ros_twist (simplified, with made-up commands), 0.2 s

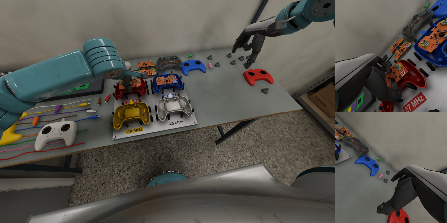R 531 -360 141, 0 0 -100, 100 0 0, 56, tips 15 -1 124, 15 95 126, 6 44 74. L 563 82 45, 2 8 -100, -100 2 -2, 20, tips 17 -22 107, 17 -70 108, 6 -44 66. Base. Camera 199 -13 400, 50 -10 -86, -19 -98 0

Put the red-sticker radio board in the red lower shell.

right_twist: {linear: {x: 0.000, y: 0.000, z: 0.000}, angular: {x: 0.00, y: 0.00, z: 0.00}}
right_gripper: {position: 0.056}
right_thumb: {thumb_x: 0.000, thumb_y: 0.000, thumb_z: 0.000}
right_index: {index_x: 0.000, index_y: 0.000, index_z: 0.000}
right_middle: {middle_x: 0.000, middle_y: 0.000, middle_z: 0.000}
left_twist: {linear: {x: -0.001, y: -0.001, z: -0.021}, angular: {x: 0.00, y: 0.00, z: 0.00}}
left_gripper: {position: 0.004}
left_thumb: {thumb_x: 0.000, thumb_y: 0.000, thumb_z: 0.000}
left_index: {index_x: 0.000, index_y: 0.000, index_z: 0.000}
left_middle: {middle_x: 0.000, middle_y: 0.000, middle_z: 0.000}
cmd_vel: {linear: {x: 0.000, y: 0.000}, angular: {z: 0.00}}
